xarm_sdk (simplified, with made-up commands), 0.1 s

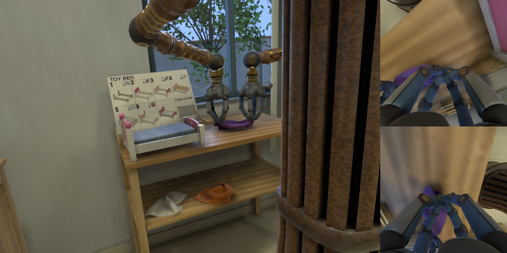R 634 -239 821, 0 0 -100, -69 73 0, 2, tips 0 -10 178, 11 2 178, 0 11 178, -16 1 178. L 682 -68 828, 0 0 -100, -20 98 0, 6, tips 0 12 179, 14 0 181, 0 -14 178, -11 0 179. Base. Camera -446 514 1144, 90 -34 -26, -37 -92 -8
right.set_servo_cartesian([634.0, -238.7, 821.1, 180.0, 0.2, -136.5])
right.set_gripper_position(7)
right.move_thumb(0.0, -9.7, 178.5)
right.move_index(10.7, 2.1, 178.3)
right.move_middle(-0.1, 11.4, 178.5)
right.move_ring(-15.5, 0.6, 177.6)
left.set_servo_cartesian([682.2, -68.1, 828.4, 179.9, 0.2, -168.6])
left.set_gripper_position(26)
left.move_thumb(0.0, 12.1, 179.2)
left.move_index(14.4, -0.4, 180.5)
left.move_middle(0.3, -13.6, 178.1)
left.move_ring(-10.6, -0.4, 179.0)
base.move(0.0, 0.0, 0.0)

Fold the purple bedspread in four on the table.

right.set_servo_cartesian([639.3, -243.1, 834.9, 179.9, 0.2, -136.5])
right.set_gripper_position(0)
right.move_thumb(0.0, 10.5, 165.3)
right.move_index(-17.5, 0.4, 157.8)
right.move_middle(-0.2, -18.1, 157.7)
right.move_ring(11.0, -0.1, 159.9)
left.set_servo_cartesian([683.7, -71.1, 841.0, 179.8, 0.2, -165.0])
left.set_gripper_position(0)
left.move_thumb(0.0, -9.2, 165.6)
left.move_index(-19.5, 0.5, 157.9)
left.move_middle(0.5, 13.8, 159.7)
left.move_ring(18.5, 0.4, 158.7)
